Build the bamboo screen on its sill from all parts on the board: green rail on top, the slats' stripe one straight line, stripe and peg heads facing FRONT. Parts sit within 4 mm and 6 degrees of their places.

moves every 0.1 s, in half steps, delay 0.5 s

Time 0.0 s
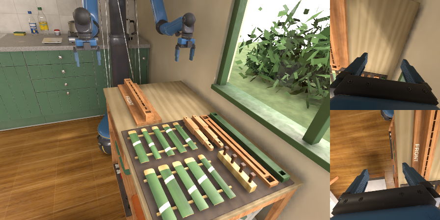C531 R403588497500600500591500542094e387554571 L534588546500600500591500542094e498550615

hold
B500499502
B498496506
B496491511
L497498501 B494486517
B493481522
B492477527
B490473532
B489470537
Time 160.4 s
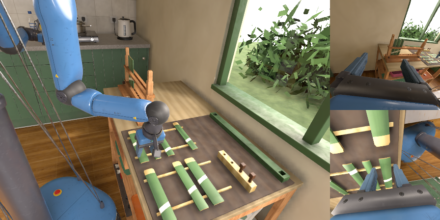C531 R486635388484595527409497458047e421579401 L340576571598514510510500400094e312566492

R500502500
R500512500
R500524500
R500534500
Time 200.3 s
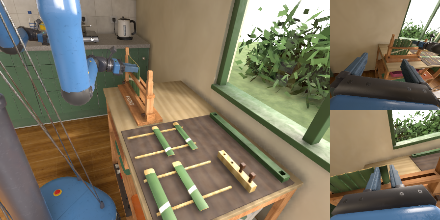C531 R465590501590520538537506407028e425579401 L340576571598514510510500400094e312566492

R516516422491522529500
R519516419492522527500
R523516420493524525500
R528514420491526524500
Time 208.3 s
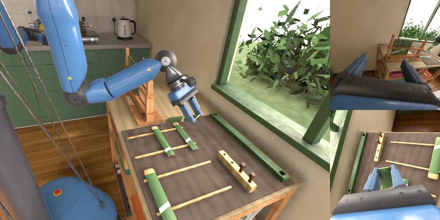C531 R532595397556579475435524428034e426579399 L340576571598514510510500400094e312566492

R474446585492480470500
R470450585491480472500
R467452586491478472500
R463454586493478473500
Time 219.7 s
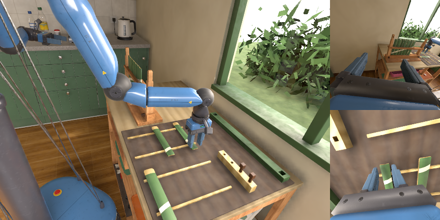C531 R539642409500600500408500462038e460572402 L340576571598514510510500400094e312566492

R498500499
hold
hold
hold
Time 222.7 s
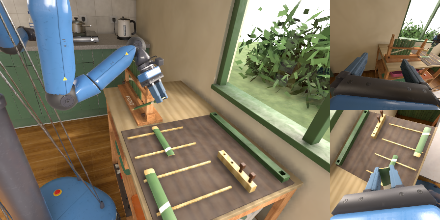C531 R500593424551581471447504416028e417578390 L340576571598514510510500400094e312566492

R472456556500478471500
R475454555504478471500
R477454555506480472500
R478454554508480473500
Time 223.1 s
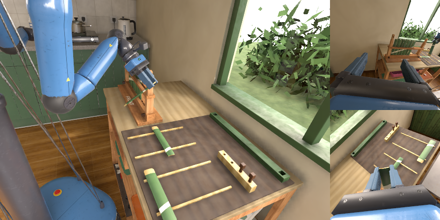C531 R490582435569569478466504406028e418578384 L340576571598514510510500400094e312566492

R480454554509480471500
R481456555509480471500
R483458556506478472500
R487462558504478471500
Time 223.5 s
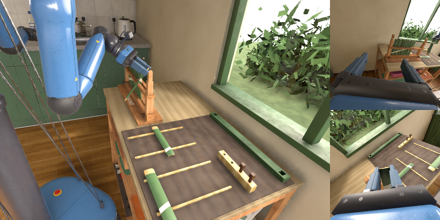C531 R484572447585552491483510402028e423578382 L340576571598514510510500400094e312566492

R490468561504478473500
R492474567499476473500
R496482566495476473500
R501492564492478479500
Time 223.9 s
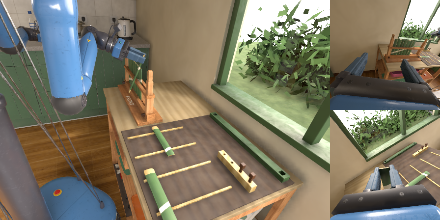C531 R479562459594533507501518402028e426578384 L340576571598514510510500400094e312566492

R504500559490480482500
R504506544492484488500
R504506526494490493500
R502504510
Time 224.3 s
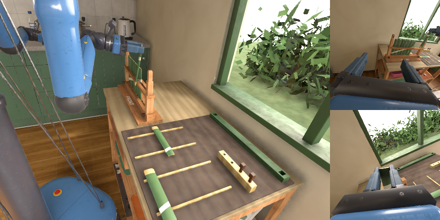C531 R476555473596512524522517404028e427578386 L340576571598514510510500400094e312566492

hold
hold
hold
R500504500
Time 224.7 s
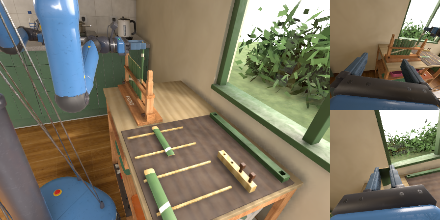C531 R477554486593501537537507407028e426579388 L340576571598514510510500400094e312566492

R500512500
R500518500498500499500
R500524500
R500536500
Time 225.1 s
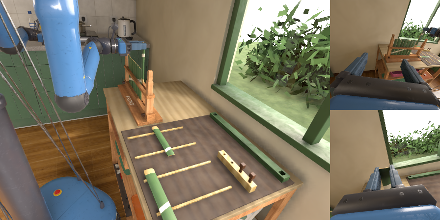C531 R477555487592500539539505408028e426579388 L340576571598514510510500400094e312566492

R499546502
R498558504
R498566504
R498568504
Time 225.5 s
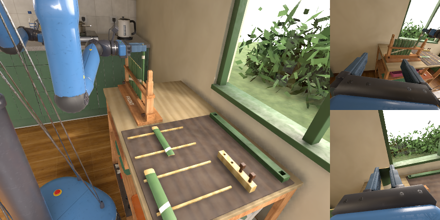C531 R477558488592500539539504408028e426579388 L340576571598514510510500400094e312566492

R499564502
R499550502
R499536502
R500528500
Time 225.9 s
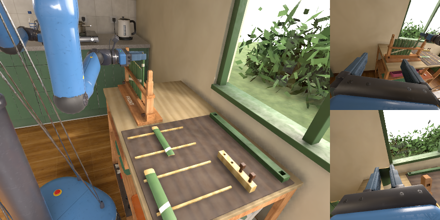C531 R477569488592500539539504408028e426578386 L340576571598514510510500400094e312566492

R500526500
R500524500
R500524500
R499520502
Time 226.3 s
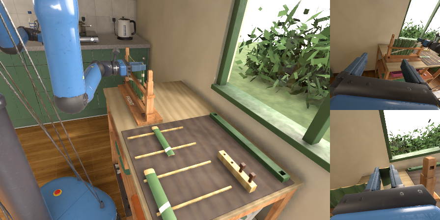C531 R477582489592500539539504408028e426578386 L340576571598514510510500400094e312566492

R500512500
R500506500
hold
hold
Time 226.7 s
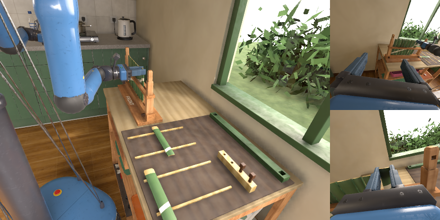C531 R477588489592500539539505408028e426578386 L340576571598514510510500400094e312566492

R500500500500500500510
R500500500500500500504
hold
hold
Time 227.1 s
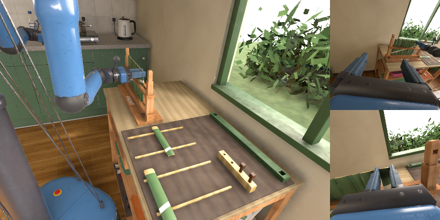C531 R476590489592500539539504408028e426579387 L340576571598514510510500400094e312566492

hold
hold
hold
hold
hold
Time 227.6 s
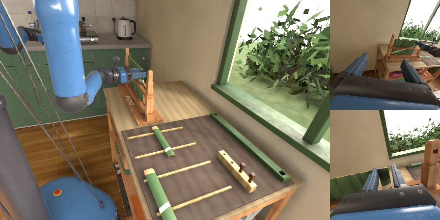C531 R476590489592500539539504408035e426579387 L340576571598514510510500400094e312566492

hold
hold
R495498496
R490498493
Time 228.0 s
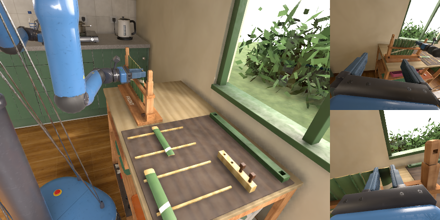C531 R476590489592500539539504408032e426579387 L340576571598514510510500400094e312566492

R482498487501502503500
R478498477501504507500
R480504462499510511500
R486508449499516517500
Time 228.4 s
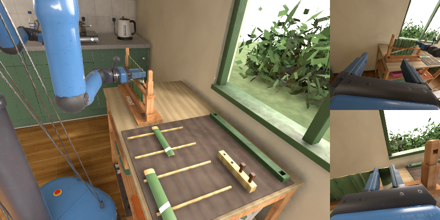C531 R476590489592500539539504408032e426579387 L340576571598514510510500400094e312566492

R492512439498520523500
R499516434497524525500
R505518432496526524500
R507518433494528523500
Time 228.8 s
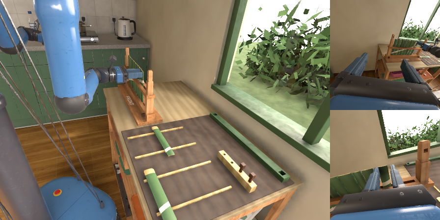C531 R472590485593503537537506407032e427578385 L340576571598514510510500400094e312566492

R511518432493530525500
R514516436494530523500
R517516438493530521500
R519516438493530521500
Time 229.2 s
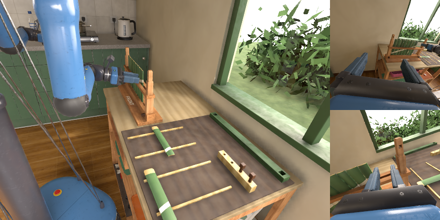C531 R471593471596520521520509402032e429577381 L340576571599514510510500400094e312566492

R521514439494530519500
R526514439494532517500
R529514441496532518500
R529514441496532518500
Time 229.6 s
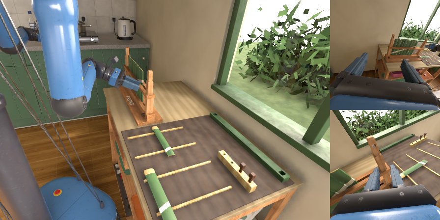C531 R473597456592538499496506400032e428577378 L340576571599514510510500400094e312566492

R531514442496532518500
R535514441497532516500
R536516440499532517500
R538518436499532517517
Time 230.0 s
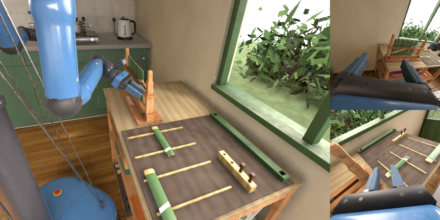C531 R479601443583551476473499404032e425577377 L340576571598514510510500400094e312566492

R540518432501532516500
R542520427503532517500
R543522421503530517500
R542522418505530518500
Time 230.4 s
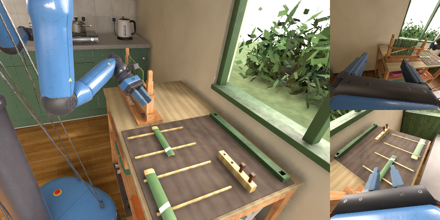C531 R486604429566560456450491414032e419577381 L340576571598514510510500400094e312566492

R542524413508528517500
R540524408509526515500
R534524406509522513500
R532524405512520512500
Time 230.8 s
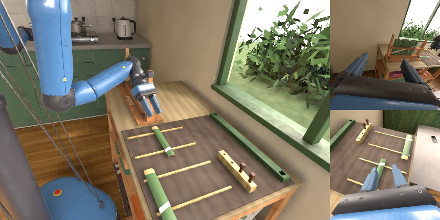C531 R495609414545569443432484428048e416578387 L340576571598514510510500400094e312566492

R526526404514518508500
R522526403515516507500
R518526403515514505500
R514528403516512503500
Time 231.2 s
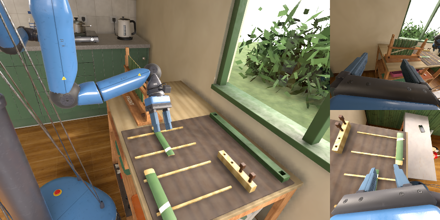C531 R504614394522577441421479443049e418579395 L340576571598514510510500400094e312566492

R510530401515510500500
R507530402515508496500
R503530402514508493500
R498532403515508491500
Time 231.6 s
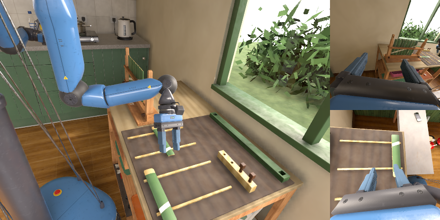C531 R509620372509585448415479452049e424579398 L340576571599514510510500400094e312566492

R495532410514508489500
R494530422510506487500
R494522445505504489500
R498514466503504493500
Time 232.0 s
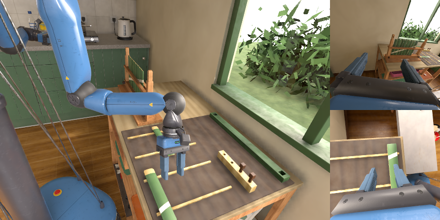C531 R511627351506591459411486456049e431579397 L340576571599514510510500400094e312566492

R500506485502502496500
R500502496
hold
hold
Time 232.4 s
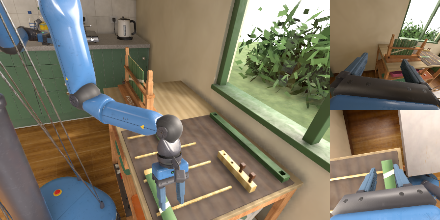C531 R510634332511594468408497461049e435579393 L340576571599514510510500400094e312566492

R500512500
R501526498
R501534498
R500536500
R500530500
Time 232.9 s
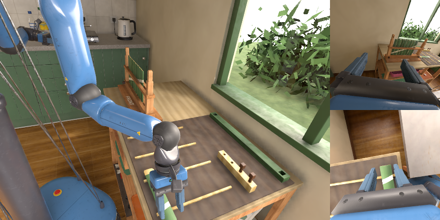C531 R510635329513594469408500462049e436578392 L340576571598514510510500400094e312566492

R500520500
hold
hold
R500500500500500500460
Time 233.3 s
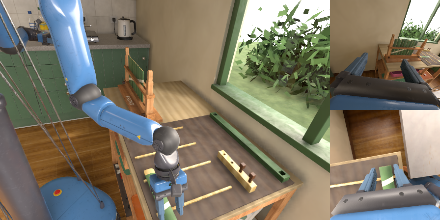C531 R510640329513594469408500462049e436578392 L340576571598514510510500400094e312566492

R500500500500500500460
R500500500500500500460
hold
R500500500500500500461
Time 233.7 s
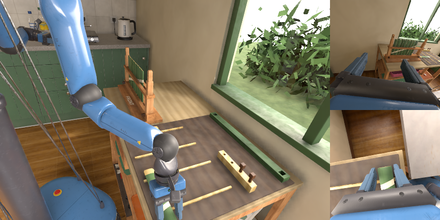C531 R510645329513594468408500462049e436578391 L340576571598514510510500400094e312566492

hold
hold
hold
hold
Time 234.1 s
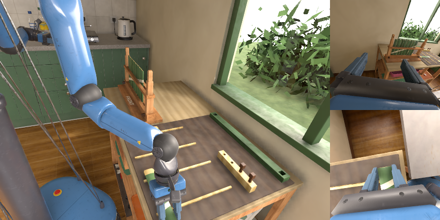C531 R510645329513594468408500462038e436578391 L340576571598514510510500400094e312566492

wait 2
R501492498
R500484500
R503472508498500499500
R509458519496498498500
R517448534494498495500
R523442550490496493500
R527438565486494492500
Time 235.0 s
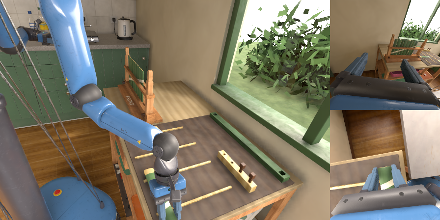C531 R510644329513594468408500462038e436578391 L340576571598514510510500400094e312566492

R529440572485494489500
R530442575485492489500
R531442576486490487500
R528442579488488488500
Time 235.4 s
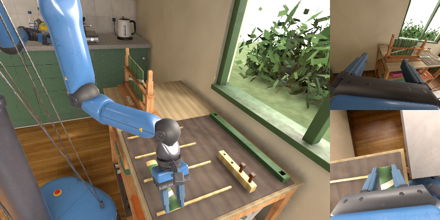C531 R513634334516592465408501461038e434579394 L340576571598514510510500400094e312566492

R528442579486488487500
R525444580487488485500
R522444582488486483500
R521444584487484481500
